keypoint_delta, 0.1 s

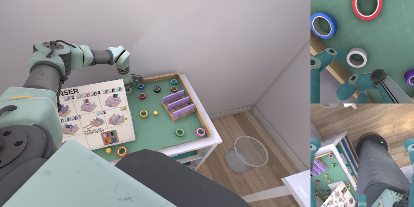R 441 142 30, 0 100 0, -58 0 -82, 142, tips 0 -82 147, 71 41 147, -71 41 147. L -164 630 606, -2 99 10, 25 11 -96, 52, tips 0 -28 100, 32 -19 146, -33 -19 146. Base. Head 29 52. Camera 685, 0 79 62, 100 0 0

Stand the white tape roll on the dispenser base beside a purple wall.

R500500500i500500500m500500500 L500508499499499505502500496t500500500i500500500m500500500 E500500
